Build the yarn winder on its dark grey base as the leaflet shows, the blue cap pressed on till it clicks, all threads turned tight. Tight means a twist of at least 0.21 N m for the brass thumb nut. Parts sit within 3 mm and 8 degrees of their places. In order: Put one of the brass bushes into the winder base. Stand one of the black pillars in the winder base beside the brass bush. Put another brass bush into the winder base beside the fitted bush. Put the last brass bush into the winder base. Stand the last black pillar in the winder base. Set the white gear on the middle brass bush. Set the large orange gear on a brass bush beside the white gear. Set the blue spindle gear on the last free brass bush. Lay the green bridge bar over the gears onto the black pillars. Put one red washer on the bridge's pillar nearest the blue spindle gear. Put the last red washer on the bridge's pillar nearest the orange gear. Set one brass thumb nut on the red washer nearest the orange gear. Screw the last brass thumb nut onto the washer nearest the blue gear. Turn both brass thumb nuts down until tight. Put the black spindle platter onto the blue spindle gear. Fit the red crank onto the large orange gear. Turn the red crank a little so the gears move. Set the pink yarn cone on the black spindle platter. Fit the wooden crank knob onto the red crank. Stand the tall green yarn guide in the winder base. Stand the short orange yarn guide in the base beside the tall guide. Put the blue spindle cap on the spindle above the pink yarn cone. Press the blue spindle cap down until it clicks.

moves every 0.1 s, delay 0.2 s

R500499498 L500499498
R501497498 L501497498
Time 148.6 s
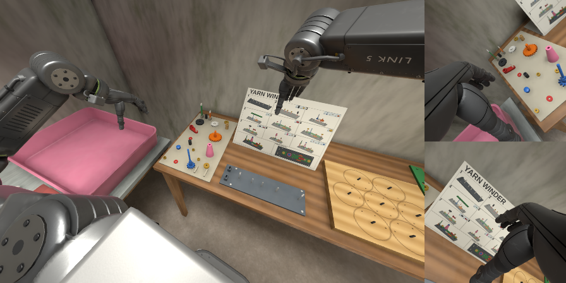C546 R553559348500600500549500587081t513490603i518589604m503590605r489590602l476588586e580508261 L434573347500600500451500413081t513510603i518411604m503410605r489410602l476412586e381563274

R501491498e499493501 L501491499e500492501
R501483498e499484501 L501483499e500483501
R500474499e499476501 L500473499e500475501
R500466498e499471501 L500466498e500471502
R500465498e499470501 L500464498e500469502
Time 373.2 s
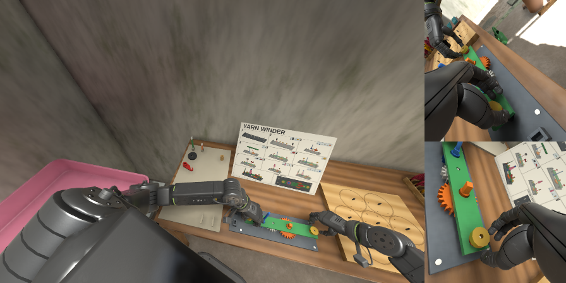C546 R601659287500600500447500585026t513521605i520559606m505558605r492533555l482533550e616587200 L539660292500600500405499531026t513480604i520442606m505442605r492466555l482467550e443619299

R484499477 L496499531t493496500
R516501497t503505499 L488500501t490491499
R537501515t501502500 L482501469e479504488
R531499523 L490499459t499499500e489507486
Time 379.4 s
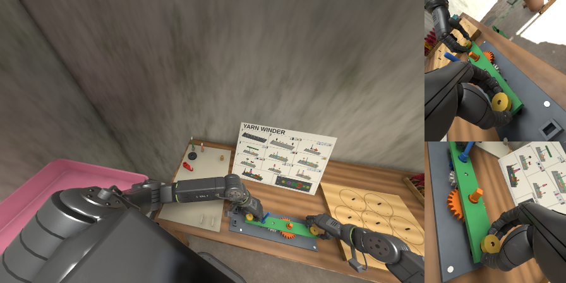C546 R599660284500600500447500585027t512519604i520559605m505559605r492533555l482533550e617585198 L539660297499600500405499531029t514482605i520441606m505441605r492466555l482467550e444618300

L498498495500484499500e496516470
L498498496500487499500e498514473
hold
hold
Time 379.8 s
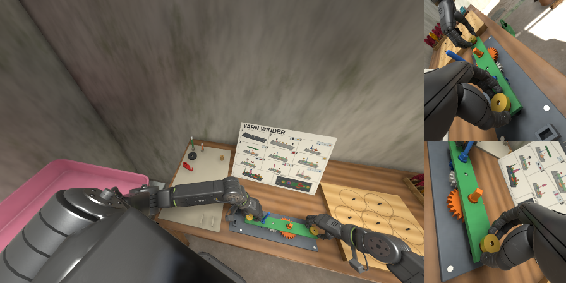C546 R599660284500600500447500585028t512519605i520560605m506560605r492533555l482533550e617585198 L539660296500600500402500517030t513482605i520440606m505439605r492466555l482467550e442622293

Rt500502499
Lt502494498
hold
Ri500498500m500497500 Lt501496499i500503500m500503500
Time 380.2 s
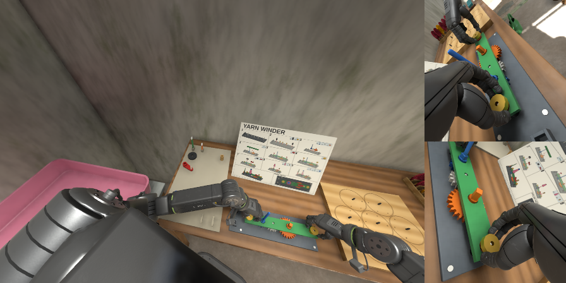C546 R599660284500600500447500585028t513519604i520560605m506560605r492533555l482533550e617585198 L538660296500600500401500513029t513481604i520440606m505439605r492466555l482467550e442623291

Rt500501500i500496500m500495500 Lt500499500i500506500m500505500
Ri500496500m500495500 Lt499501501i500506500m500505500
Ri500496500m500495500 Li500506500m500505500
Rt500505499i500498500m500497499 Li500506500m500506500
Rt502518495i499493498m499492496r500501498l500500499 Li500506500m500501500
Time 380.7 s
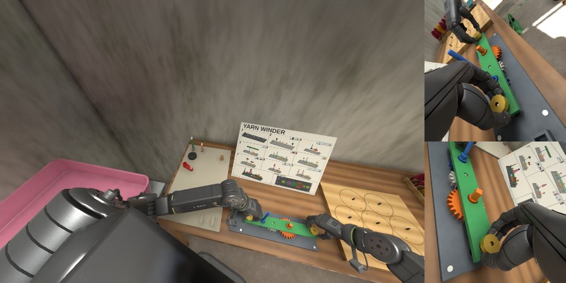C546 R599660284500600500447500585025t513519605i520557605m506556606r492533555l482533550e617585198 L538660296501600500401501513026t512483605i520446606m505444606r492466555l482467550e442623291

Rt503530489i498487496m499487494r500500497l500500498 Lt501486497i499506498m500505497l500500499
Rt504533486i498484494m499484492l501500498 Lt502473491i498510495m500511494r500500498l500500498
R499499500500501500500t503533486i498483494r500500498l501501498 L498500500500501500500t503470490i497512495m500513494
R498499500499507500500i497483494m500483492r500500498l501501498 L500499500500507500500t503474492i498511496m499512495r500500497l501500498
